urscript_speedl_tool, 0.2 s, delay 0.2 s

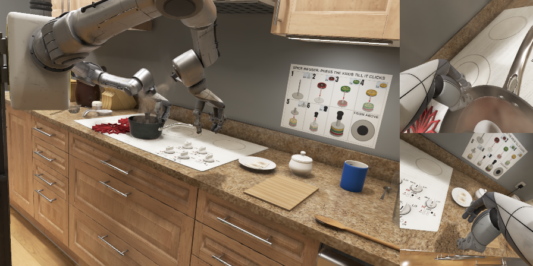R 50 253 1068, 0 100 0, 86 0 51, 47, tips 13 19 134, 26 82 136, 7 83 135, -11 43 71. L -154 354 1561, 0 100 0, -78 0 -63, 0, tips 17 -42 134, 26 -55 135, 5 -55 135, -12 -52 131. Base. Camera 424, 3 25 97, 99 -10 0

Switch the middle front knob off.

speedl(in_tool([0.000, 0.000, 0.000, 0.00, 0.00, 0.00]), a=5) # right
rq_move(140) # right
set_thumb([0.000, 0.000, 0.000]) # right
set_index([0.000, 0.000, 0.000]) # right
set_middle([0.000, 0.000, 0.000]) # right
set_ring([0.000, 0.000, 0.000]) # right
speedl(in_tool([-0.001, -0.005, 0.000, 0.00, 0.00, 0.00]), a=5) # left
rq_move(255) # left
set_thumb([0.000, 0.000, 0.000]) # left
set_index([0.000, 0.000, 0.000]) # left
set_middle([0.000, 0.000, 0.000]) # left
set_ring([0.000, 0.000, 0.000]) # left
set_base([0.000, 0.000, 0.00])
